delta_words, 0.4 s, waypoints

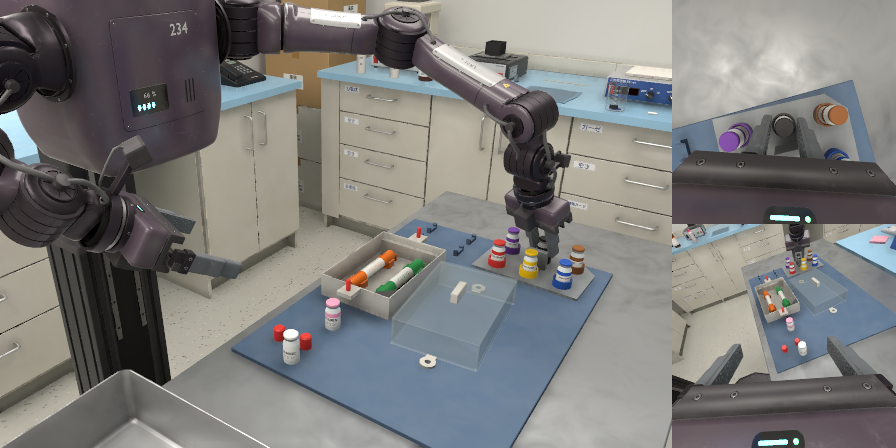R -162 348 671, 63 51 58, 62 11 -78, 110. L 397 526 1017, 33 92 23, 56 0 -83, 32. Base. Camera 1420, 0 43 90, 100 0 0

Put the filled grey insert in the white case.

R right 0 tipaway 0 L left 2 up 28 near 1 tipnear 1 ccw 5 tipleft 1 open 21 B500500500
